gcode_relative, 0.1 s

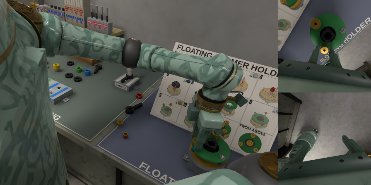R 320 -477 224, 0 0 -100, 0 -100 0, 110. L 491 92 115, -1 0 -100, -23 -97 0, 31. Base. Camera 221 -260 526, 21 81 -55, 98 -19 8

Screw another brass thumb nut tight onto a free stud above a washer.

T2 G91 G1 X0.5 Y0.1 Z-0.5 A0.0 B0.0 C11.9 S31.5
